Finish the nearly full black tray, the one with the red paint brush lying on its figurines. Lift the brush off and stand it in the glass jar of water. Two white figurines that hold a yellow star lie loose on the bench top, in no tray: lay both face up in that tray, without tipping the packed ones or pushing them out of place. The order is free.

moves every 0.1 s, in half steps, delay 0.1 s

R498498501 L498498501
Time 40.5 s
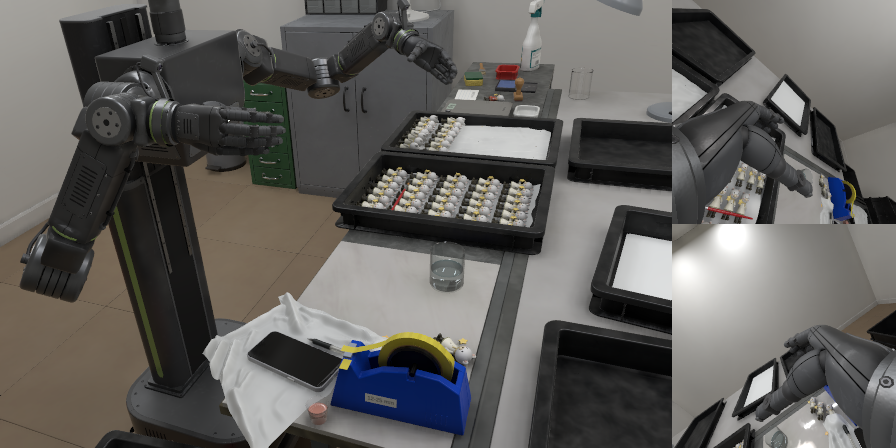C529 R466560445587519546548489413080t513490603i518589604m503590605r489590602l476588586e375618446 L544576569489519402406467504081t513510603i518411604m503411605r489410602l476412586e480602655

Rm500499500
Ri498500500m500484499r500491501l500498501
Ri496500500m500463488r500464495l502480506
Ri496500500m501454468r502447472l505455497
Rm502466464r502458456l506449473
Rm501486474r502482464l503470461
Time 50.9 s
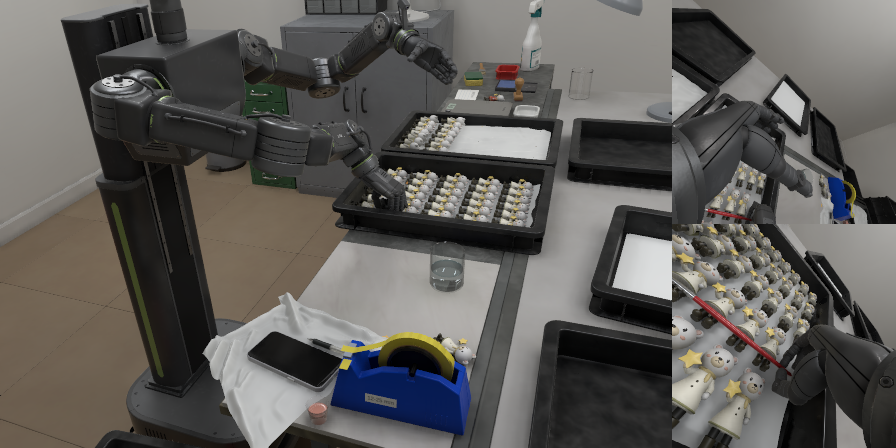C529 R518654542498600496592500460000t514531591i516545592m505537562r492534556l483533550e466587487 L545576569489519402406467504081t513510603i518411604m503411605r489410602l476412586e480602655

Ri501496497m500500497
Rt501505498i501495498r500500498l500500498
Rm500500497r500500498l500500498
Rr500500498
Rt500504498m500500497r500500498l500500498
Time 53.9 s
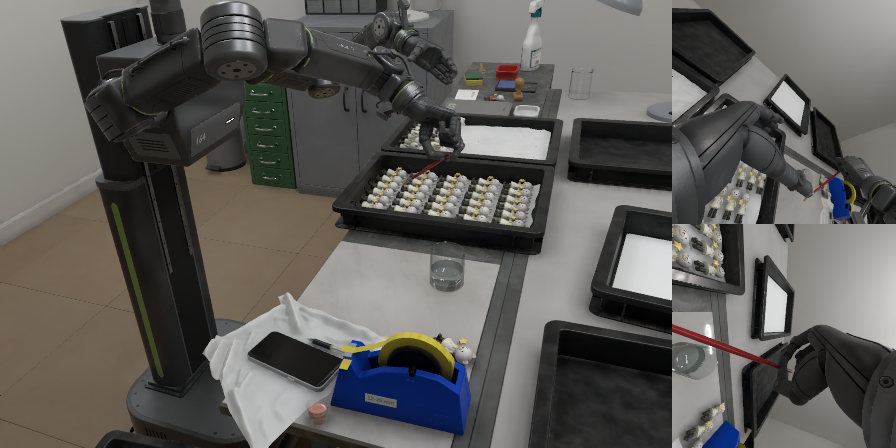C529 R539597483506571430600500509000t514532590i517543592m505538553r492536547l482535543e454539473 L544576569489519402406467504081t513510603i518411604m503411605r489410602l476412586e480602655

R536484387466480505500e490526463
R528486405472482503500e493530467
R522490428478486502500
R512492453485490500500
hold
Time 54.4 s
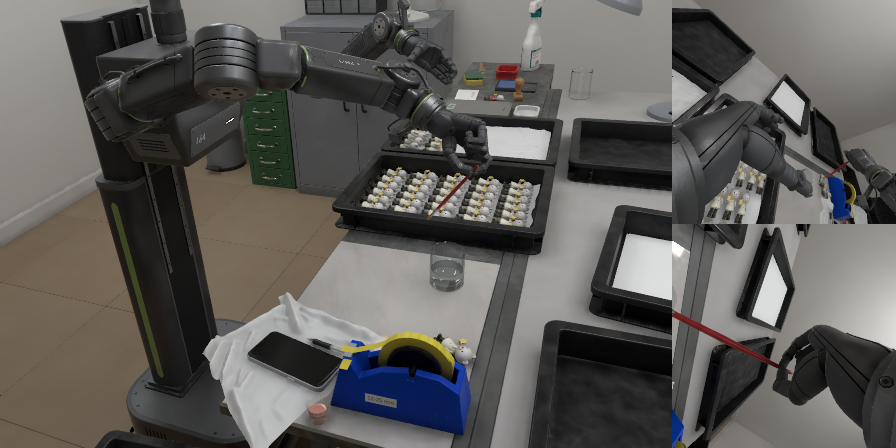C529 R547594462514555418597507521000t514532590i517543592m505538553r492536547l482535543e452545465 L544576569489519402406467504081t513510603i518411604m503411605r489410602l476412586e480602655

Rt502505498i500495497
Rt502503499i500497498r500500501l500499501
R498500499m500500502
Rr500499502l501499502
R498502499
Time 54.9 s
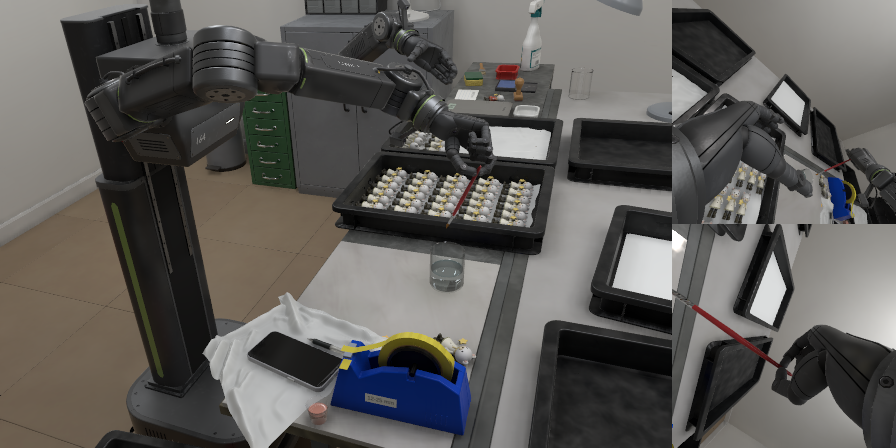C529 R547594460516553417597507523000t515531591i516544592m505537554r492536548l482535543e451545464 L545576569489519402406467504081t513510603i518411604m503411605r489410602l476412586e480602655

R499512496
R501528496
R502544493
R500556494
R498562499
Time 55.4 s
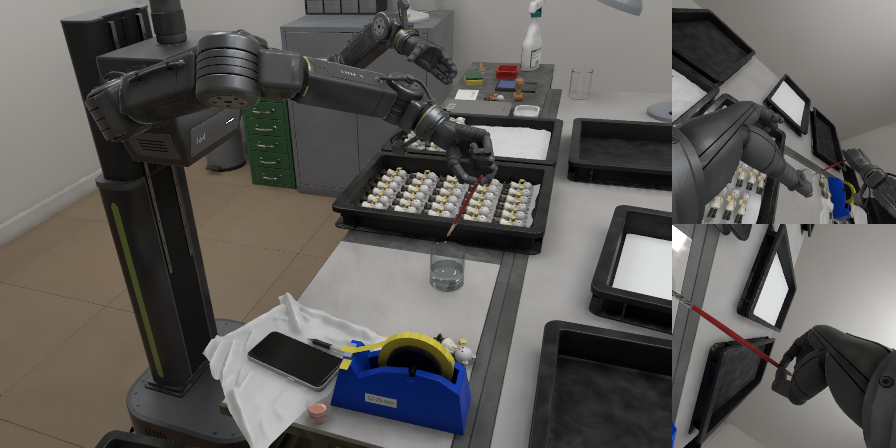C529 R548599460515553417597507523000t515531591i516544592m505537555r492535549l482534545e452547464 L545576569489519402406467504081t513510603i518411604m503411605r489410602l476412586e480602655

R495564504e513550494
R492564508e511552493
R491562511500500500500e512546499
R491556511
R491550511
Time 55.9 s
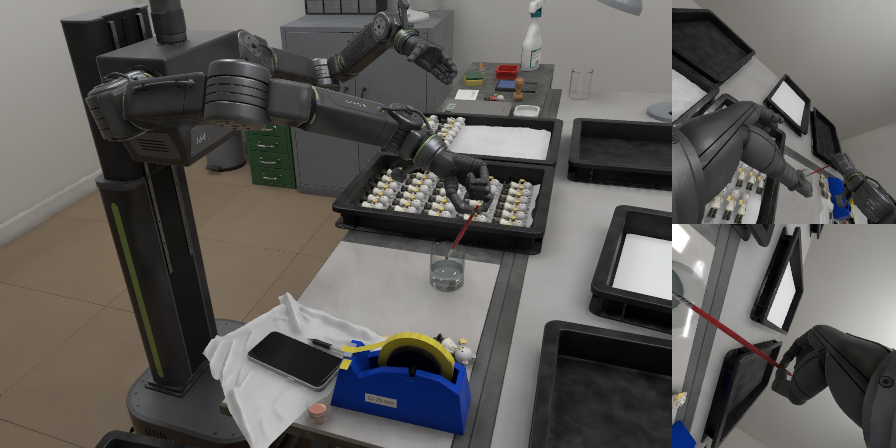C529 R547612461515553417597507523000t515531591i516544592m505537555r492535549l482534545e455556462 L545576569489519402406467504081t513510603i518411604m503411605r489410602l476412586e480602655

R492538508
R493528506
R495516504
hold
hold
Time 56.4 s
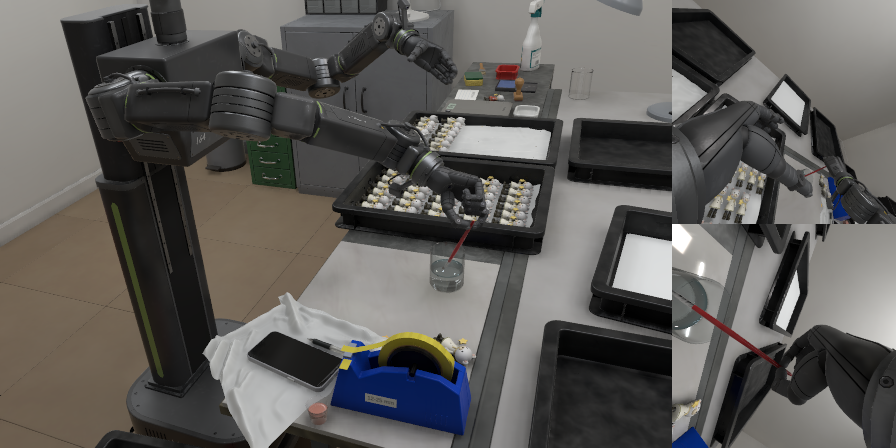C529 R546619462515553417597507523000t515531591i516544592m505537555r492535549l482534545e456561463 L545576569489519402406467504081t513510603i518411604m503411605r489410602l476412586e480602655

hold
hold
Rt501502499i500498500m500500501
Rt501496506i498507508m500500502r500500501
Rt499481514i497525514m500501503l500500501
Rt498467513i497538510m500499505r500499504l500499503
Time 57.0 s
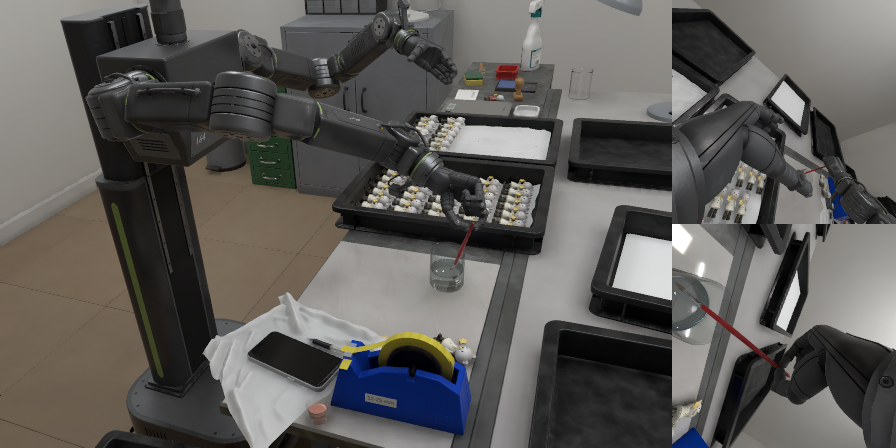C529 R546620462515553417597507523001t516529594i515549598m505537556r492535550l482534545e456561463 L545576569489519402406467504081t513510603i518411604m503411605r489410602l476412586e480602655

Rt498465506i499534503m500500505r500500503
Rm500499504r500500503l500500503
Rt499489498i501507498l500500502
Ri500503499r500500502
Rt499498499l500500501
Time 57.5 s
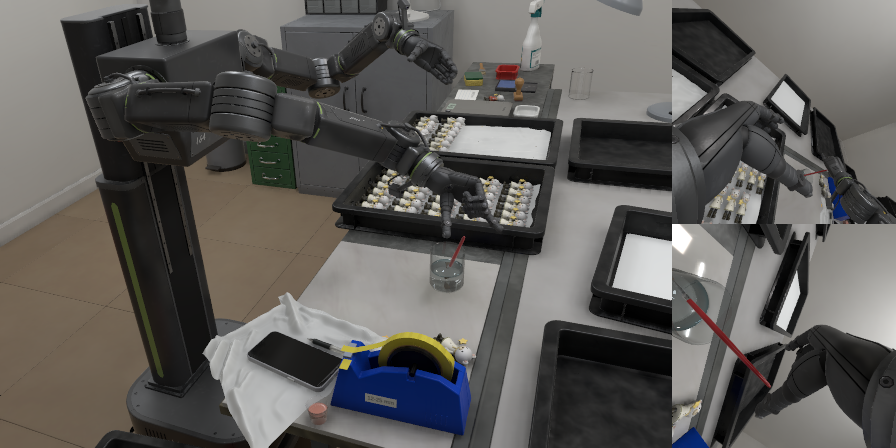C529 R546620462515553417597507523058t513491604i513586605m505537562r492535554l482533549e456561463 L545576569489519402406467504081t513510603i518411604m503411605r489410602l476412586e480602655

Rl500500501
Rr500499501
R497494505t500509501i500495501
R495482518t500515502i500489502
R489468530501500502500t500516501i500489501
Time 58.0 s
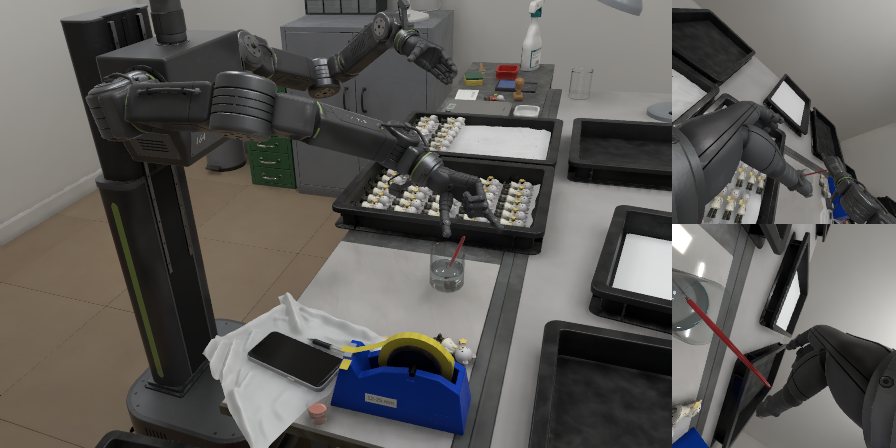C529 R546619463515553417597507523053t513495604i513585605m505537562r492534556l482533550e456561463 L545576569489519402406467504081t513510603i518411604m503411605r489410602l476412586e480602655

R482452540503498503500t500513500i500488500
R469444523508494506500t500511500i500489500
R454444483518488512500t500512500i500488500e449452450
R443458443528484517500t500505500i500488500e426458425
R436480418533480522500i500495500e413472416
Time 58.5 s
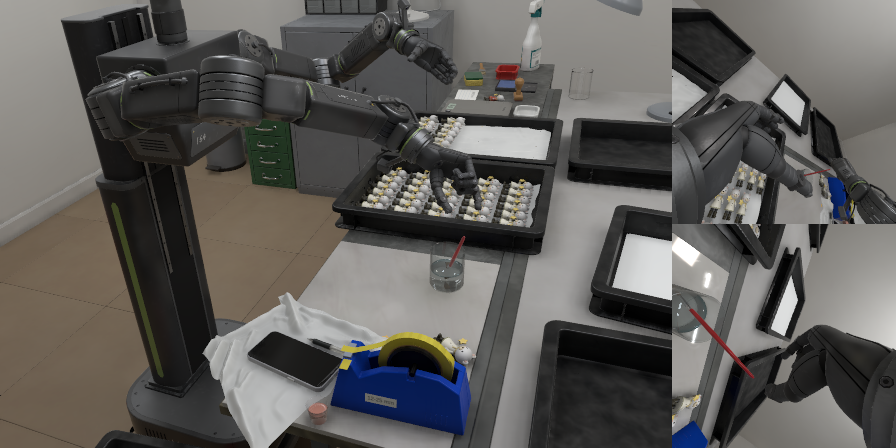C529 R541610466516559421596510527023t513515605i513566606m505537562r492534556l482533550e453554460 L545576569489519402406467504081t513510603i518411604m503411605r489410602l476412586e480602655

R435506412535480524500t500502500i500496500
R437528413537478523500t500503500
R440546417537480523500i500495499
R442558416537480523500t500501500i500499500
R444564418535480524500t500501500
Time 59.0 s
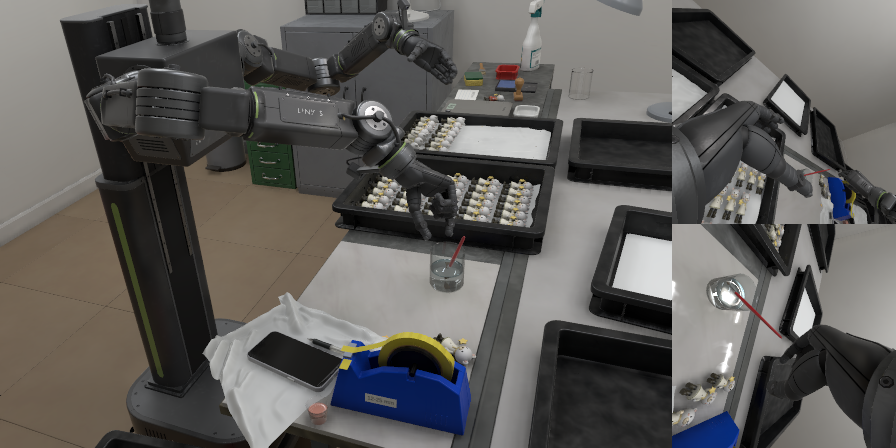C529 R529614450515579441588517545017t513518605i513559605m505537562r492534556l482533550e435553444 L544576569489519402406467504081t513510603i518411604m503411605r489410602l476412586e480602655

R447564421533480522500
R453556434530482519500
R464542450523486515500
R475528469515490508500
R488514485
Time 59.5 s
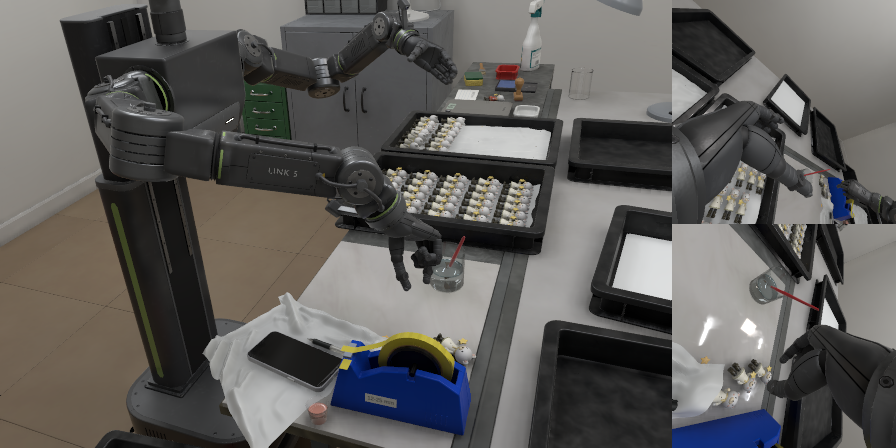C529 R519627436509592461579518559017t513519605i513560606m505537562r492534556l482533550e426563437 L544576569489519402406467504081t513510603i518411604m503411605r489410602l476412586e480602655

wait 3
R498498501
hold
R498504501
R498518501
R498540501e512512505
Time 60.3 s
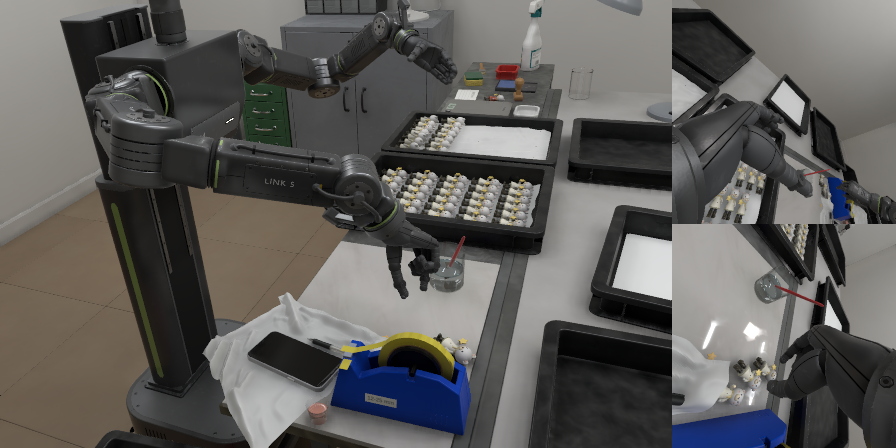C529 R518628435509592463577517561017t513519605i513560606m505537562r492534556l482533550e426565436 L544576569489519402406467504081t513510603i518411604m503411605r489410602l476412586e480602655

R498560501
R500574500500502500500
R500578500
R500572500
R498562501500500500500
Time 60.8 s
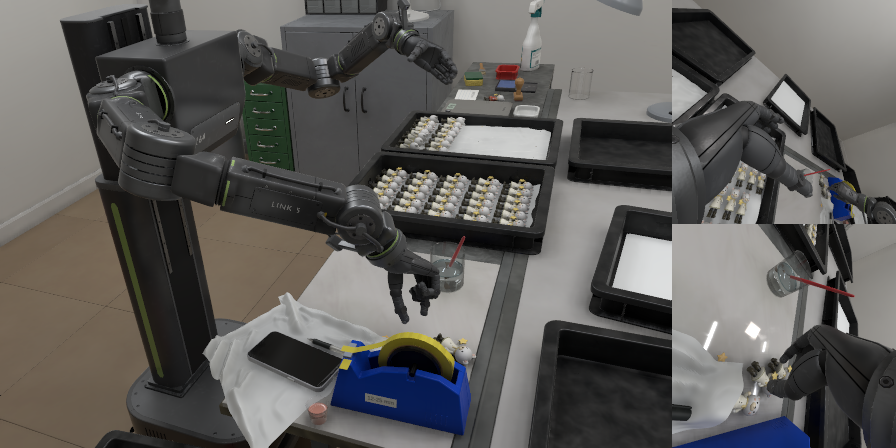C529 R518642434508593463578517560017t513519605i513560606m505537562r492534556l482533550e428570437 L544576569489519402406467504081t513510603i518411604m503411605r489410602l476412586e480602655

R498550501
R496538501
R496528501
R498520501
R498516501
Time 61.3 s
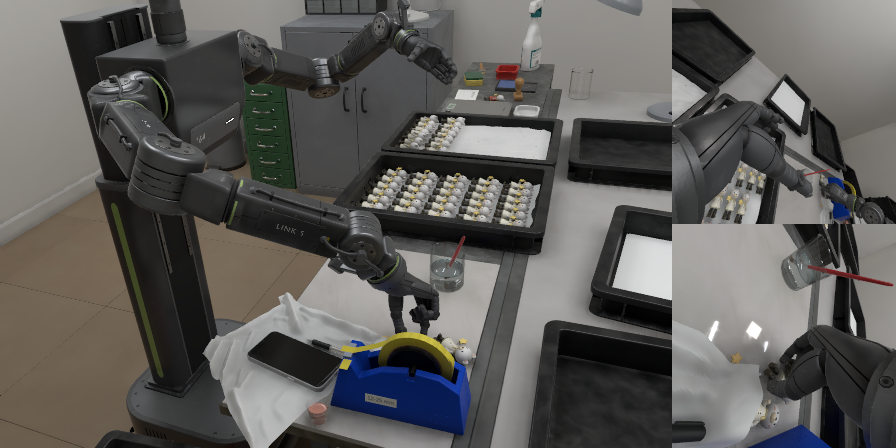C529 R518652434508593463578518560017t513519605i513560606m505537562r492534556l482533550e430577439 L544576569489519402406467504081t513510603i518411604m503411605r489410602l476412586e480602655

hold
hold
R498500501
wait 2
Rt500505500i500494500
hold
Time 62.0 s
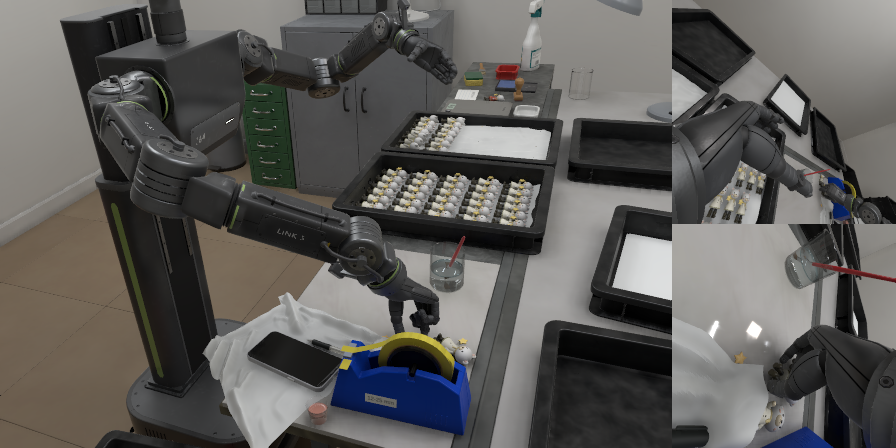C529 R518653434508593463578518560017t513519605i513560606m505537562r492534556l482533550e431578439 L544576569489519402406467504081t513510603i518411604m503411605r489410602l476412586e480602655

Rt500505500i500494500
Rt499505500i500494500
Ri500494500
Rt500503499i501495499
Rt501508497i501491496m500500498r500500498l501500499
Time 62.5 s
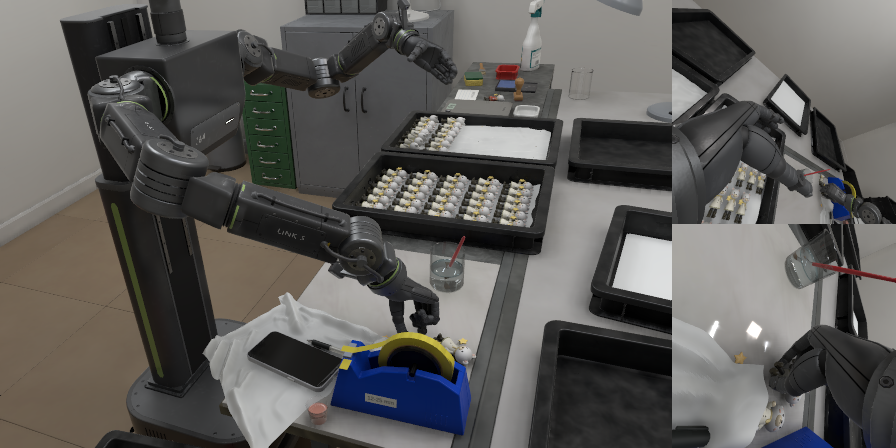C529 R518653434508593463578518560008t512524605i513553606m505537562r492534556l482533550e431578439 L544576569489519402406467504081t513510603i518411604m503411605r489410602l476412586e480602655

Rt502511496i502489496m500500497l501500498
Ri502491497r500500497
Rt502512497i502490497m500500497l500500498
Rr500500498l500500498
Rm500500497r500500498l500500498
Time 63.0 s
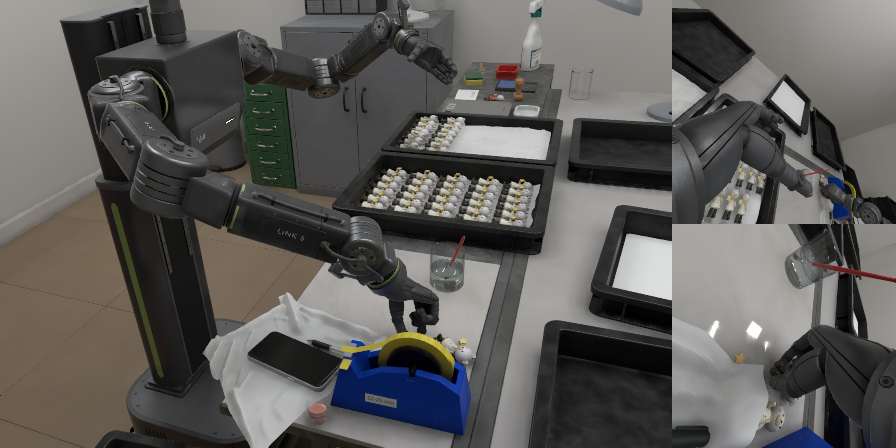C529 R518653434508593463578518560007t513524604i514552605m505537559r492534553l482533548e431578439 L544576569489519402406467504081t513510603i518411604m503411605r489410602l476412586e480602655

hold
Rt501511497m500500497r500500498l500500498
R498496501
R498482501m500500498r500500498l500501498
R498462501e495476497
R497440505e492466494
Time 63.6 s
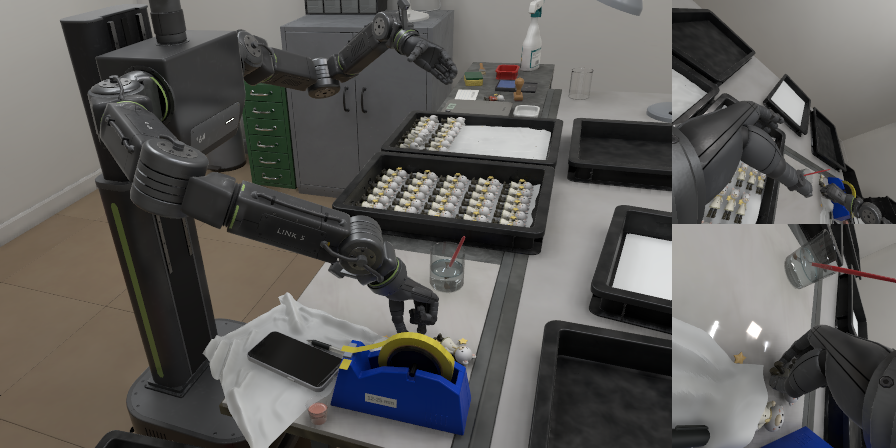C529 R518653434508593463578518560007t513525604i514552605m506537554r492533549l482534544e430577439 L544576569489519402406467504081t513510603i518411604m503411605r489410602l476412586e480602655

R495424512501498502500m500501499r500501499l500501499e489458491
R492422538501494504500e488454495
R485428568504490505500e491454496
R481442598504484507500e501456502
R477454620505482509500r499501499
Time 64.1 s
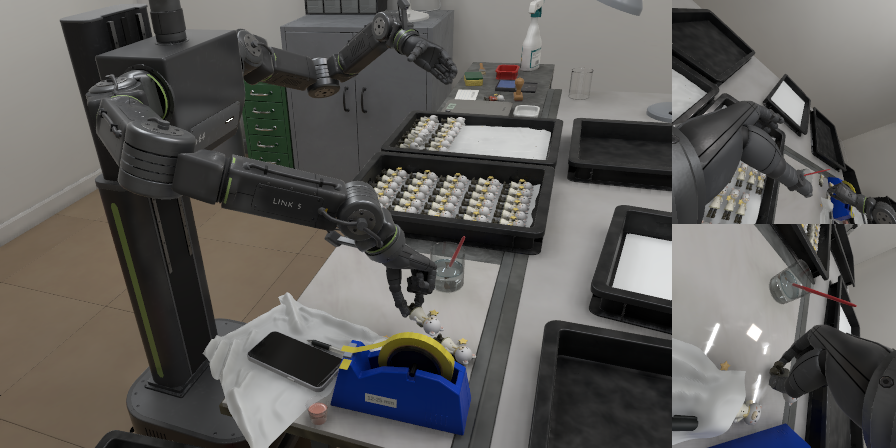C529 R518639440508593464576518563008t513525604i514552605m506538553r492534548l482535543e428568437 L544576569489519402406467504081t513510603i518411604m503411605r489410602l476412586e479602655

R474462632505480511500
R473466636505478511500
R473468636505478511500
R473470636505478511500e533472524
R473476638507478511500e539472529
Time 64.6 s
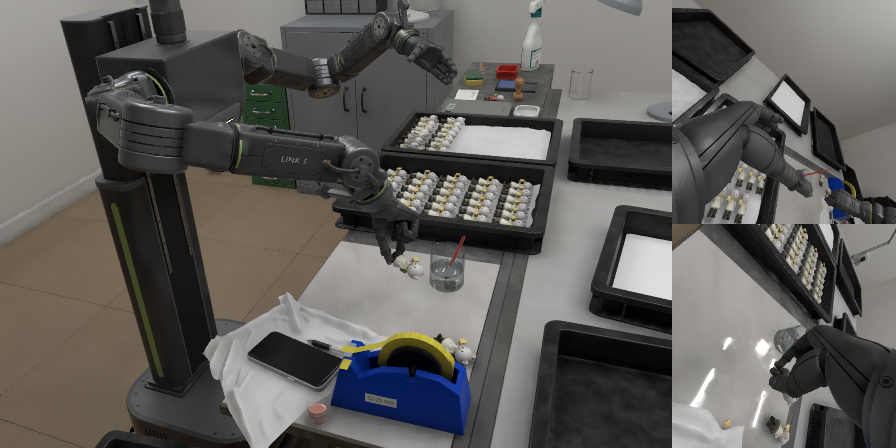C529 R513630466506594467565521573008t513525604i514552605m506538553r491535547l482535543e430561439 L544576569489519402406467504081t513510603i518411604m503411605r489410602l476412586e480602655

R474480640507478511500
R474486640507478511500
R473490638505478511500
R473496638505480511500
R473502638505480511500e561494556
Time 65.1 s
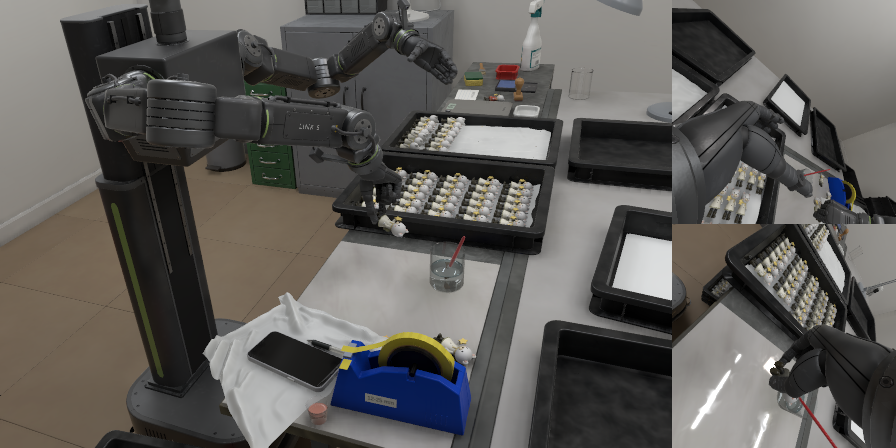C529 R508627495504596471551523583008t513525604i514552605m506538553r491535547l482535543e439556446 L544576569489519402406467504081t513510603i518411604m503411605r489410602l476412586e480602655

R473506638507480511500e562496562
R473508638507478511500e564502570
R473510636507478511500t502511497r500501500e564508574
R472514634505478511500
R474520625505482509500
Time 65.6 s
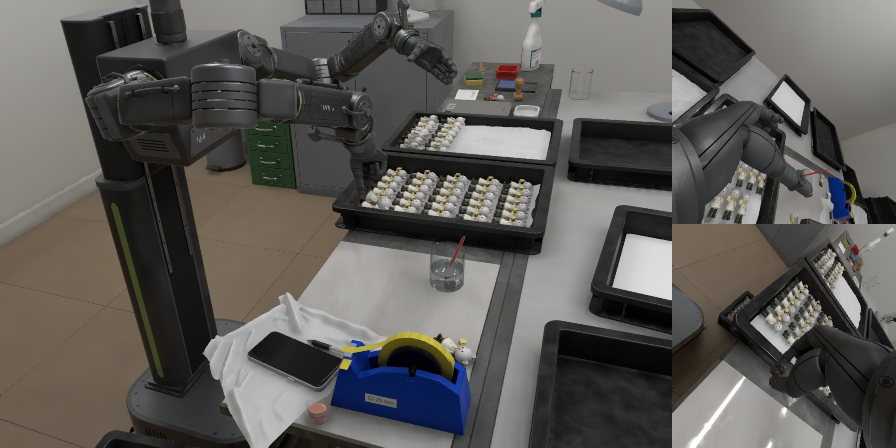C529 R502628527500597475534523591008t513525604i514552605m506538553r491535547l482535543e455556462 L545576569489519402406467504081t513510603i518411604m503411605r489410602l476412586e480602655

R477526612504484507500
R481532584
R486534556
R491526527
hold
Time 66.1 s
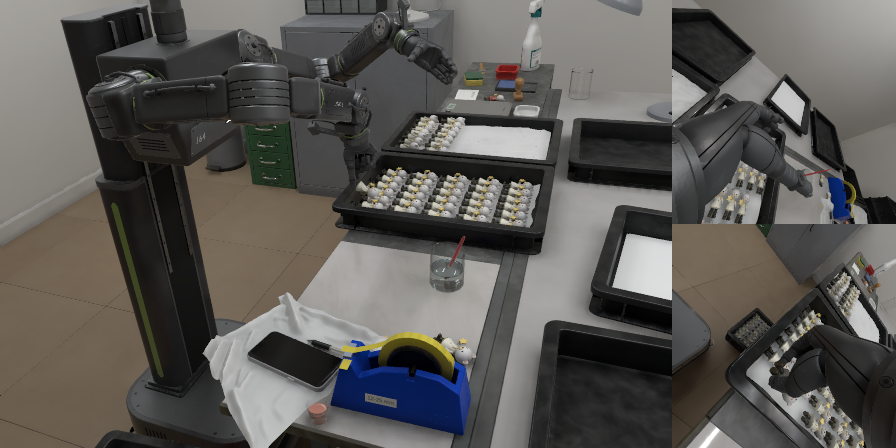C529 R499634546497597477525523594008t514525604i514552605m506538553r491536547l482535543e462560473 L545576569489519402406467504081t513510603i518411604m503411605r489410602l476412586e480602655

R497504503502500499500
hold
R498500499
hold
hold
R498512499
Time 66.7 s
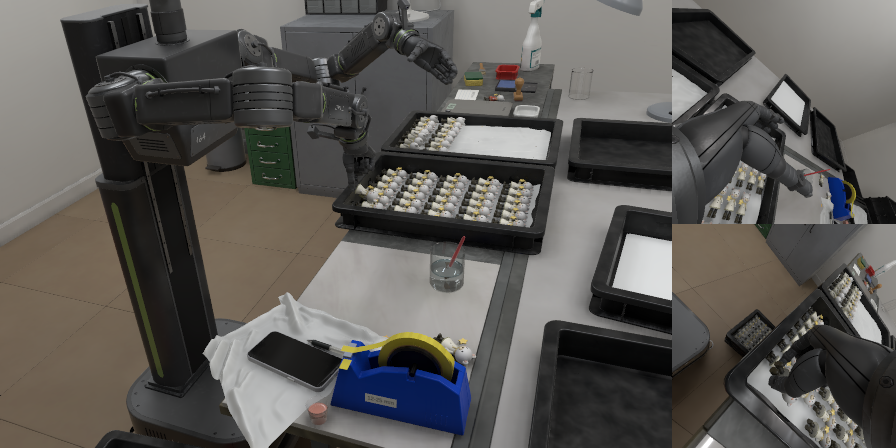C529 R498636548497597478525522594008t514525604i514552605m506538553r491536547l482535543e462561474 L545576569489519402406467504081t513510603i518411604m503411605r489410602l476412586e480602655

R498524499e504510505
R497536497499498498500
R499540496
R499542498
R498540499
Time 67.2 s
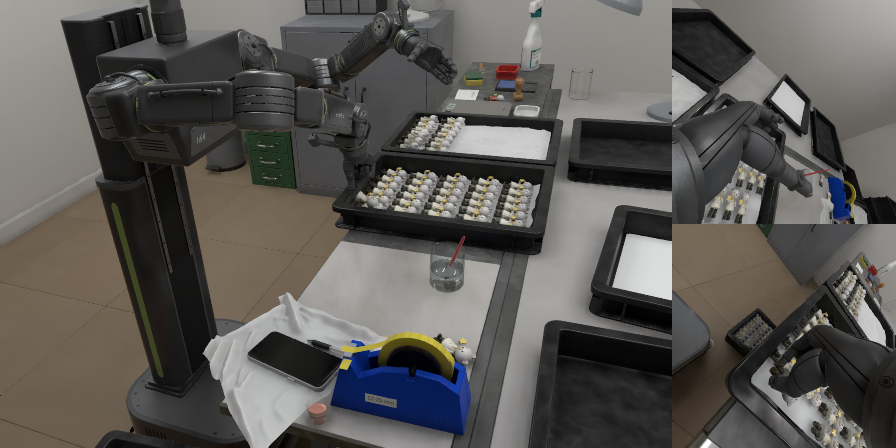C529 R498641547498597477524522594008t514525604i514552605m506538553r491536547l482535543e463564475 L545576569489519402406467504081t513510603i518411604m503411605r489410602l476412586e480602655

R498532499
R498524499
R496518499
R496516499
R496514501
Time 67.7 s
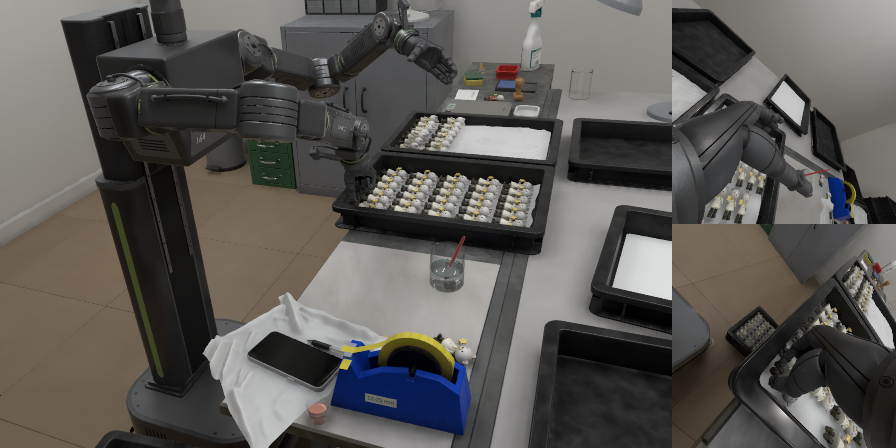C529 R498648547498597477524522594008t514525604i514552605m506538553r491536547l482535543e463568476 L545576569489519402406467504081t513510603i518411604m503411605r489410602l476412586e480602655

R496514501
hold
hold
hold
hold
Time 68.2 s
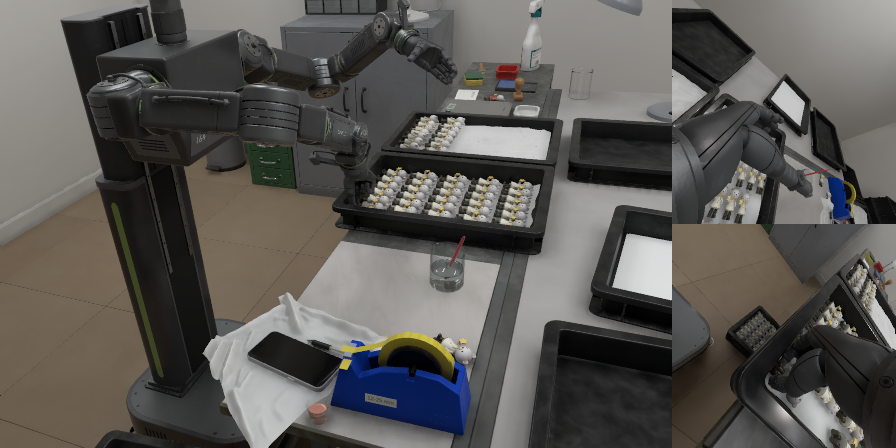C529 R498650548498597477524522594008t514524604i514552605m506538553r491536547l482535543e464570476 L545576569489519402406467504081t513510603i518411604m503411605r489410602l476412586e480602655

Rt501506499i500495499
Rt501500500i500499500
Rt500499500i500501500
Rt500498500i501501500
Rt500498500i500502500
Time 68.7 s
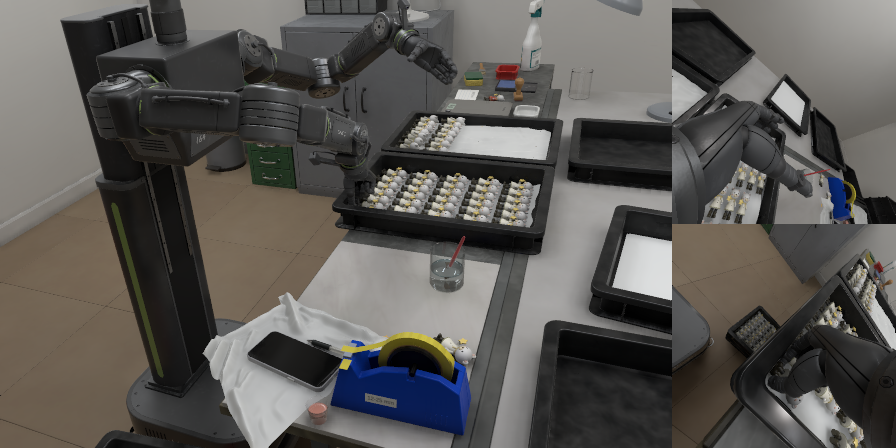C529 R498650548498597477524522594010t514523605i513553606m506538553r491536547l482535543e464570476 L545576569489519402406467504081t513510603i518411604m503411605r489410602l476412586e480602655

Rt500497500i500503500
hold
Rt499499500i499503500m500499504r500500501l500498502
Rm500499506r500498505l500499502
Rt499500500m500499506r500499504l500499505
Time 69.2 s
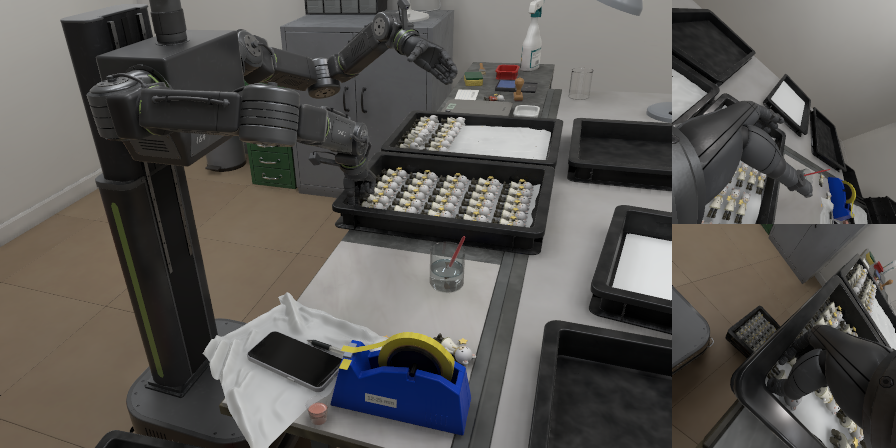C529 R498650548498597477524522594014t514520605i513557606m506537554r491536547l482535543e464570476 L545576569489519402406467504081t513510603i518411604m503411605r489410602l476412586e480602655

Rt499500500m500500505l500500503
Rm500499503r500500502
Rm500500502l500500501
Rr500500502l500500501
Rr500500502l500500501
Rl501500501
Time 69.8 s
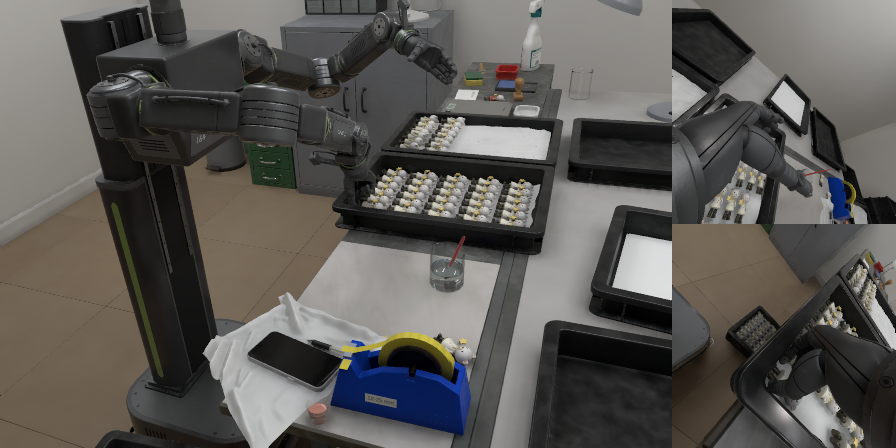C529 R498650548498597477524522594015t513520605i513558606m506536562r492534554l481534548e464570476 L545576569489519402406467504081t513510603i518411604m503411605r489410602l476412586e480602655

R498498499r500500501
R498488499r500500501
R498474499l500500501e501482502
R498450499
R497432497l500499501
R502416483500502500500
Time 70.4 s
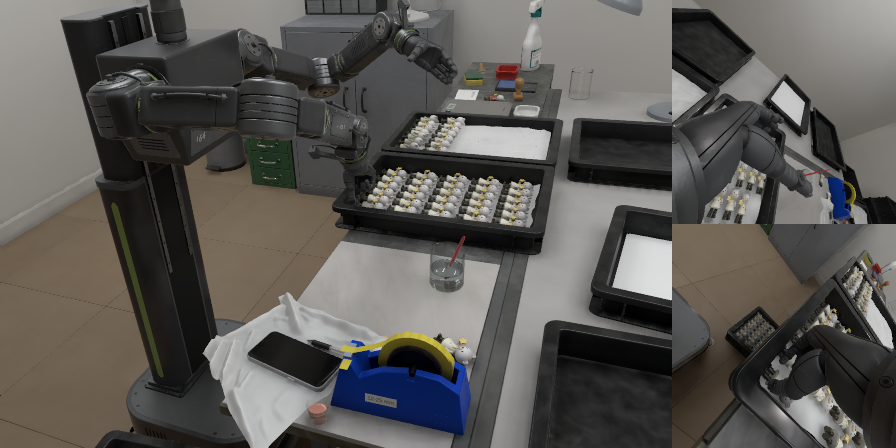C529 R498645548498597477525522594015t513520605i513558606m506536562r492534555l482534550e463567476 L545576569489519402406467504081t513510603i518411604m503411605r489410602l476412586e479602655

R507412463499504498500
R517430431499508496500e468460451
R523456402498512492500
R528478382495514491500
R530488374495514491500
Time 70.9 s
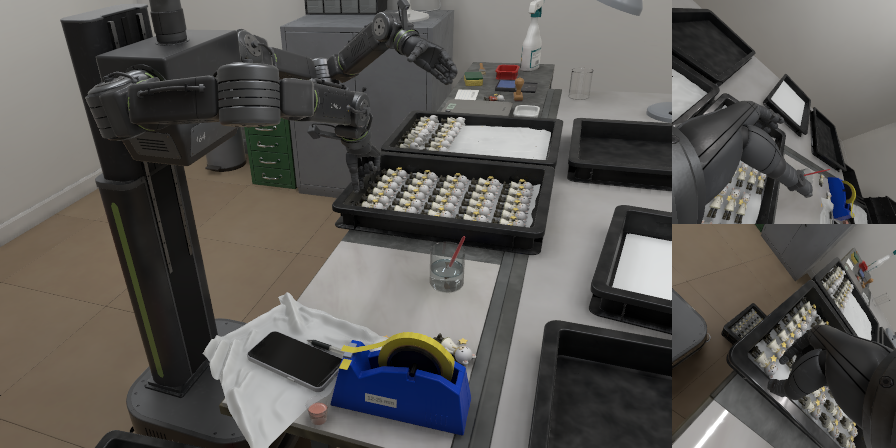C529 R501631536500597477530522593015t513520605i513558606m506536562r492534555l482533550e458558467 L544576569489519402406467504081t513510603i518411604m503411605r489410602l476412586e480602655

R531492371495514491500
R531494371495514491500e453504442
R532494373495514491500e452502447
R532494373495514491500e454504452
R532496373495516491500e457508458
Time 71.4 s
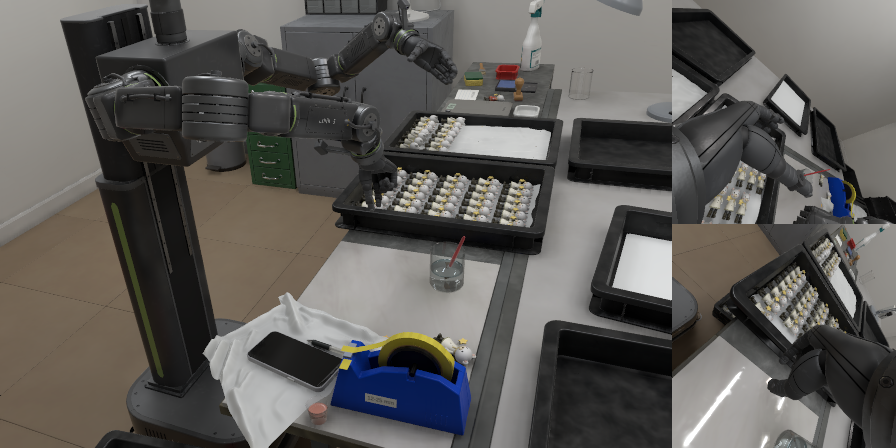C529 R509630509504596474541522589015t513520605i513558606m506536562r492534555l482533550e448558453 L545576569489519402406467504081t513510603i518411604m503411605r489410602l476412586e480602655

R531496371495516491500
R531496371495516491500
R531496371495514489500
R529496372495514489500
R531496371495514489500e478516481
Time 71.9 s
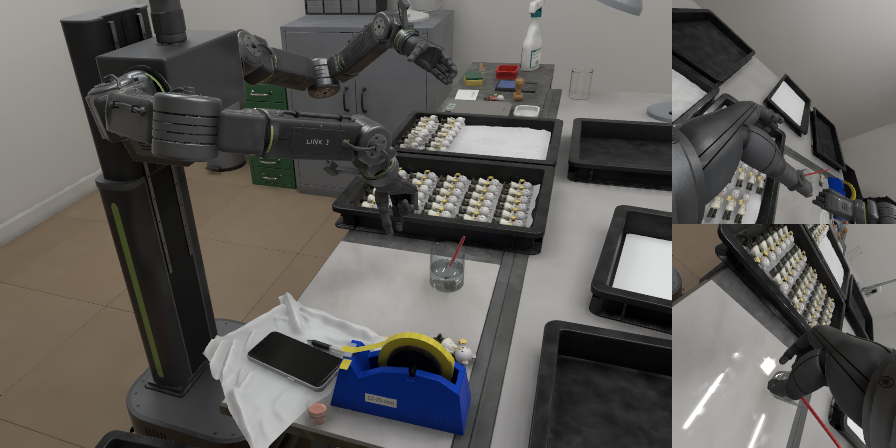C529 R516629482507595471552521583015t513520605i513558606m506536562r492534555l482533550e439561445 L544576569489519402406467504081t513510603i518411604m503411605r489410602l476412586e480602655

R532496373495516491500e482514486
R532496373495516491500e492516492
R532496373495516491500e492524494
R530498374495514489500e501526498
R529496378495514489500e507524502
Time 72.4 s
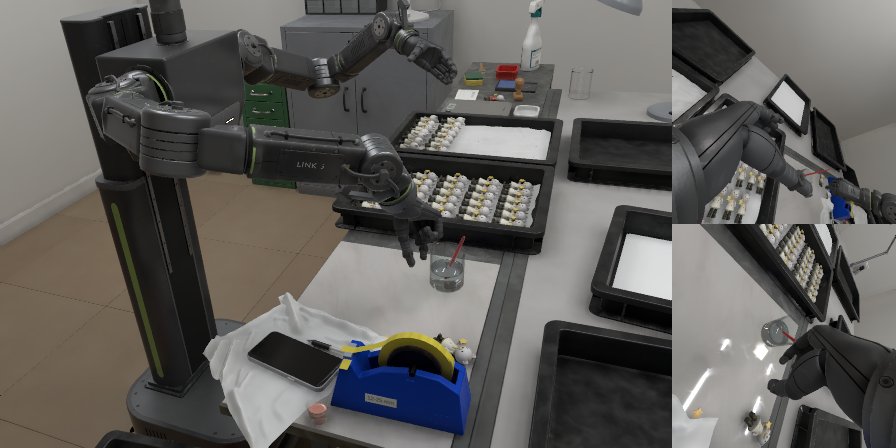C529 R523629455510594468562520576015t513520605i513558606m506536562r492534555l482533550e435565441 L544576569489519402406467504081t513510603i518411604m503411605r489410602l476412586e480602655

R528498389495512491500e515526508
R521496411498510492500e515520510
R516498438498508494500
R509498464
hold
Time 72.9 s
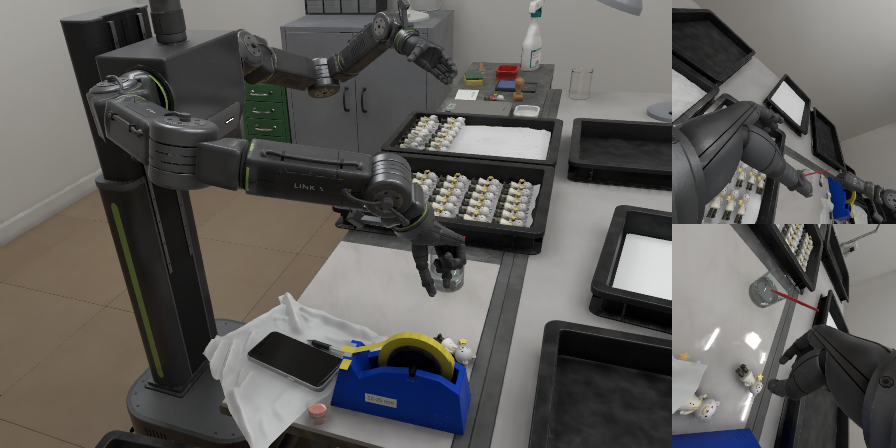C529 R529628434512593465569517571015t513520605i513558606m506536562r492534555l482533550e437570442 L544576569489519402406467504081t513510603i518411604m503411605r489410602l476412586e480602655

R499498496498500499500
hold
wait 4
R499498502
hold
hold
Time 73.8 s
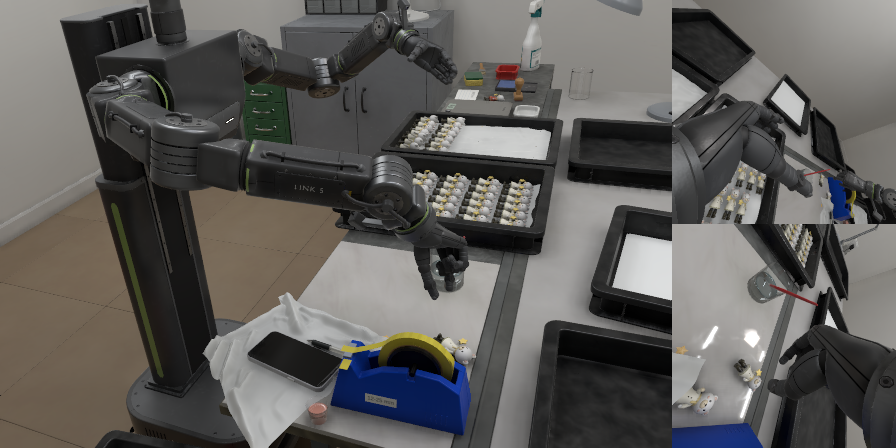C529 R529628434513593464569518571015t513520605i513558606m506536562r492534555l482533550e437570442 L544576569489519402406467504081t513510603i518411604m503411605r489410602l476412586e480602655

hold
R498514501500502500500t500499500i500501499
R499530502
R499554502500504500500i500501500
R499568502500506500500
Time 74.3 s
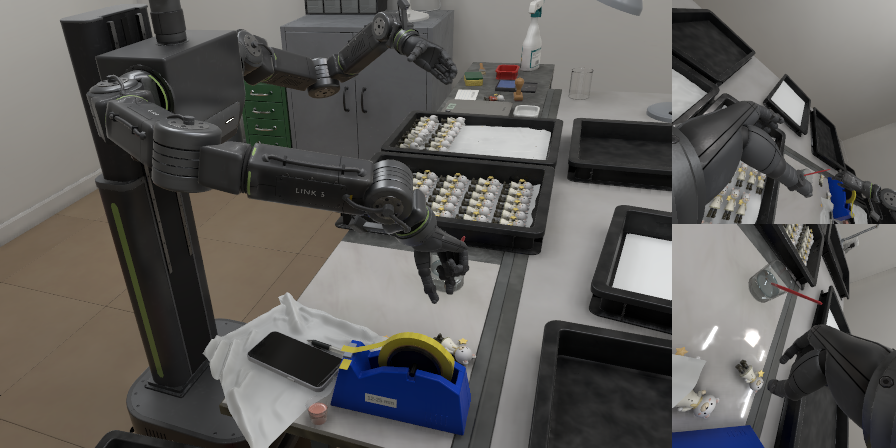C529 R529631434513593464569518570016t513519605i513559605m506536562r492534555l482533550e437571443 L544576569489519402406467504081t513510603i518411604m503411605r489410602l476412586e480602655

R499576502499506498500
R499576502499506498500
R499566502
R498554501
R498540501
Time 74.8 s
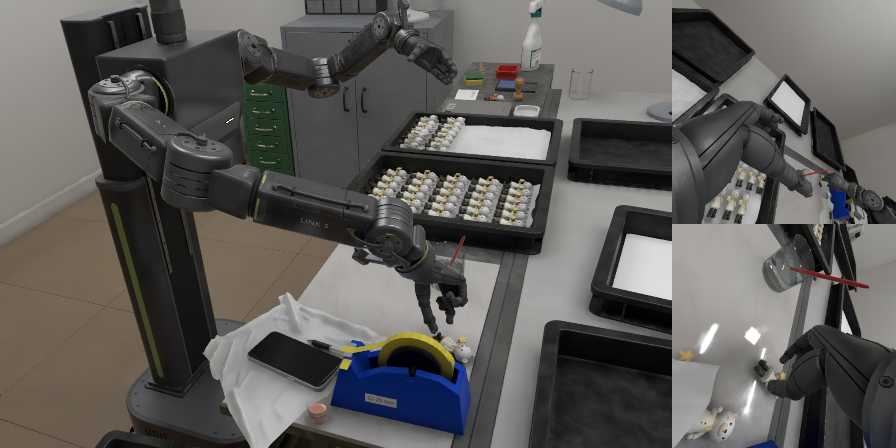C529 R529646434512593464572517567016t513519605i513560606m506536562r492534555l482533550e439579444 L544576569489519402406467504081t513510603i518411604m503411605r489410602l476412586e480602655

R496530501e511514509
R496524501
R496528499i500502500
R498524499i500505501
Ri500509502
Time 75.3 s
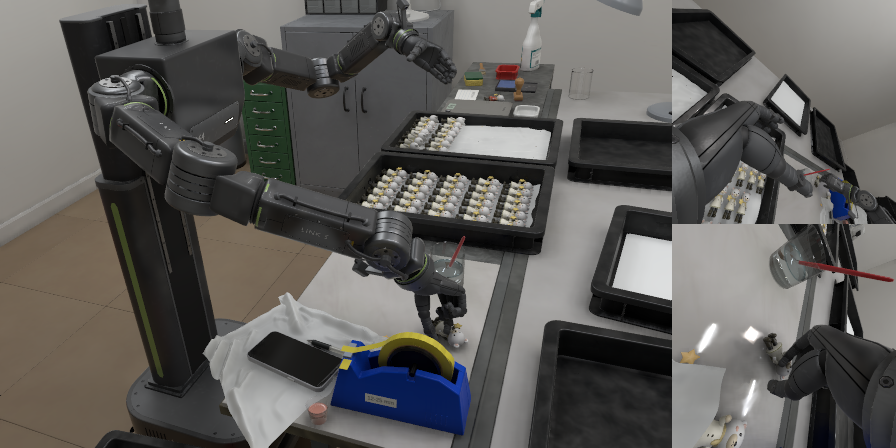C529 R529651434513592464572516567012t513519605i513552603m506536562r492534555l482533550e440582446 L544576569489519402406467504081t513510603i518411604m503411605r489410602l476412586e480602655

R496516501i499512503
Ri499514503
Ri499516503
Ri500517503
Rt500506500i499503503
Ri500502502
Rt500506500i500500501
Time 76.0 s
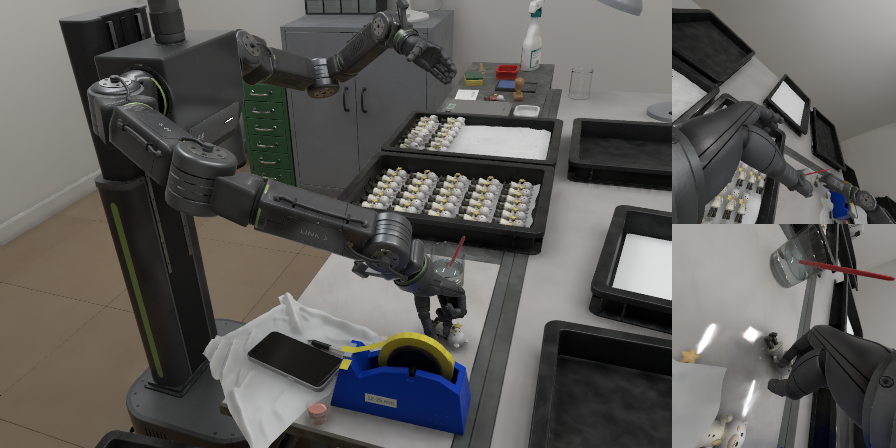C529 R529651434513592464572516567008t513522605i513549604m506536562r492534555l482533550e440582446 L544576569489519402406467504081t513510603i518411604m503411605r489410602l476412586e480602655

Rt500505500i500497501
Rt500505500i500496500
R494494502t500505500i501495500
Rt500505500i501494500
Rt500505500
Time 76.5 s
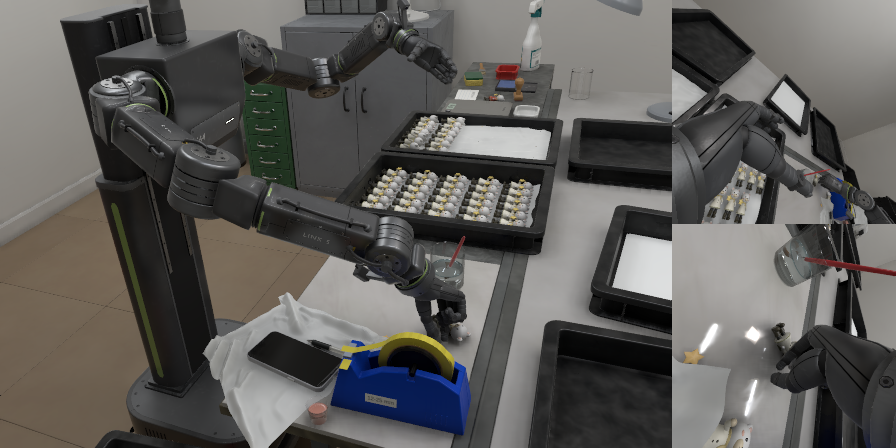C529 R529653434512592464572517567000t513530605i514547606m506536562r492534555l482533550e441583446 L544576569489519402406467504081t513510603i518411604m503411605r489410602l476412586e480602655

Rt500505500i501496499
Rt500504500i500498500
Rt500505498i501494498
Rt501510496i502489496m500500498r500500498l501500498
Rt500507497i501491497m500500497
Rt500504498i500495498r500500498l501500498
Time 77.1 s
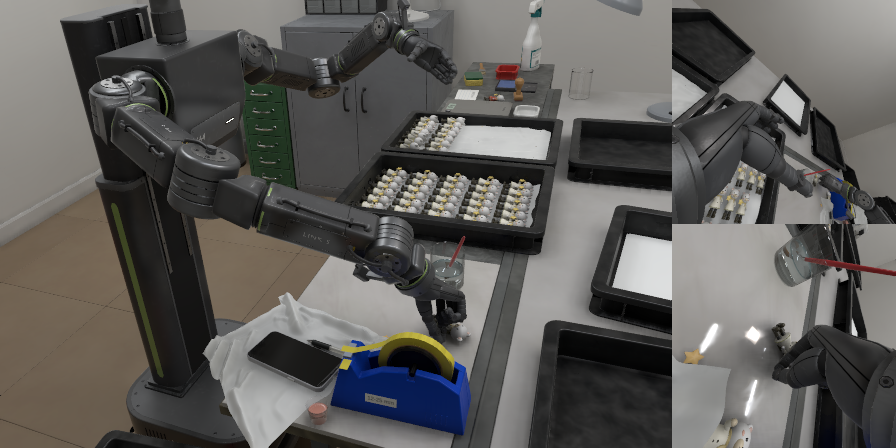C529 R529653434512592464572517567000t513534604i515543605m506536561r492534555l482533550e441583446 L544576569489519402406467504081t513510603i518411604m503411605r489410602l476412586e480602655

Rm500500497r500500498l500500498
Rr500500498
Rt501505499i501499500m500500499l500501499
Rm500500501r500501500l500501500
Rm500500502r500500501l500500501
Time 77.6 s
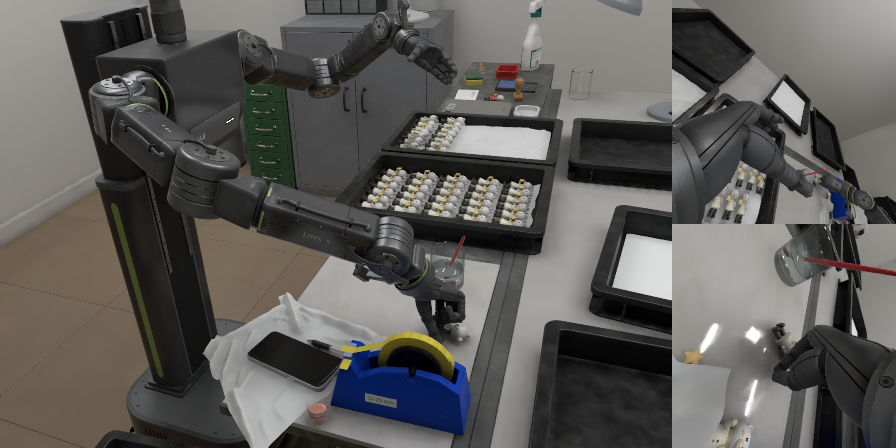C529 R529653434512592464572517567000t512532605i515541605m506536557r492534552l482533547e441583446 L544576569489519402406467504081t513510603i518411604m503411605r489410602l476412586e480602655

Rt500506498i500497498m500500501
R496494501i500497498
R496482499t500499499i499502500m500500501
R494466502t500489500i498512501m500500502r500500502l500500501
R491450506500504500500t500484500i498517500m500500503
